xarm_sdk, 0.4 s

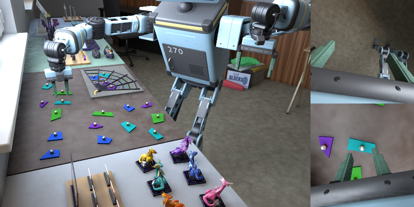R 681 -330 853, 1 0 -100, -87 49 -1, 40. L 368 429 1050, 0 0 -100, 0 -100 0, 110. Base. Camera 1369 626 1388, -75 -48 -46, -55 84 3
right.set_servo_cartesian([680.6, -330.2, 853.1, -179.6, -0.1, -119.5])
right.set_gripper_position(306)
left.set_servo_cartesian([367.9, 428.8, 1049.9, 180.0, 0.0, 0.0])
left.set_gripper_position(850)
base.move(0.0, 0.0, 0.0)

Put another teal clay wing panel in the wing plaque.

right.set_servo_cartesian([679.3, -329.5, 826.5, -179.5, -0.1, -119.5])
left.set_servo_cartesian([368.2, 428.6, 1049.9, 180.0, 0.0, 0.0])
